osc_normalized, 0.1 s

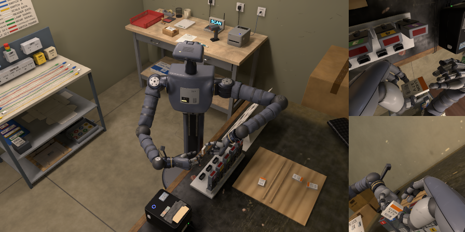R 497 93 1104, -74 66 -10, 64 74 20, 28, tips 15 25 124, 23 68 126, 6 68 125, -10 41 66, -21 39 59. L 435 145 1099, 3 -100 -9, -18 -9 98, 18, tips 16 -25 124, 16 -71 125, 7 -45 63, -10 -43 56, -22 -42 51. Base. Camera 1592 205 2362, -74 -16 -66, -17 98 -4

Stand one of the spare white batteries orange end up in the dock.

[-0.018, 0.022, 0.000, -0.002, 0.007, 0.000, 0.41, 0.000, 0.000, 0.000, 0.000, 0.000, 0.000, 0.000, 0.000, 0.000, 0.000, 0.000, 0.000, 0.000, 0.000, 0.000, 0.000, 0.000, 0.000, 0.000, 0.000, 0.000, 0.94, 0.000, 0.000, 0.000, 0.000, 0.000, 0.000, 0.000, 0.000, 0.000, 0.000, 0.000, 0.000, 0.000, 0.000, 0.000, 0.000, 0.000, 0.000]
